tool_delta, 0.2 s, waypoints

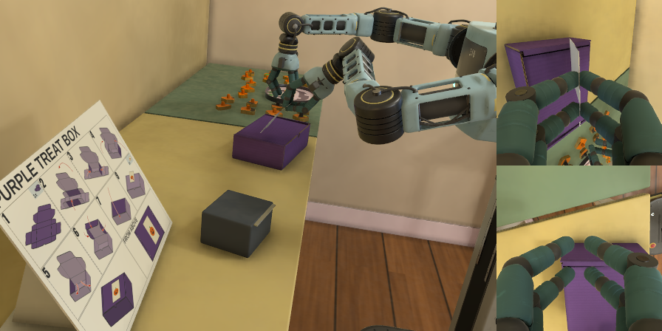R 145 414 1563, -2 100 1, 91 3 -41, 9, tips 19 -12 131, 19 13 131, -19 13 131, -19 -13 131. L 146 369 1287, -64 71 28, -65 -70 29, 0, tips 19 5 130, 19 -6 129, -19 -5 130, -19 6 130. Base. Camera 1406, 3 40 92, 100 -8 0

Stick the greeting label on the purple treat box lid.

R500500500500500499499t500500500i500500500m500500500r500500500 L424521524500498501500t500488494i500515492m500518490r500480488 B500500500
